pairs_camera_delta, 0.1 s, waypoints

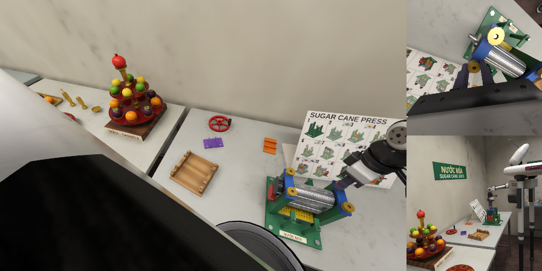R 432 150 481, 0 66 75, -89 34 -30, 26. Base. Head 34 49. Camera 666, 0 -66 -75

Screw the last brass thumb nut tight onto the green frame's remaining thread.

position x=+1 y=+1 z=-1 rotation rx=+0.0 ry=+0.3 rz=+0.4 grip=-26 | base forward=+0 left=+0 turn_left=+0.0 | head pan=-0.2 tilt=+0.0
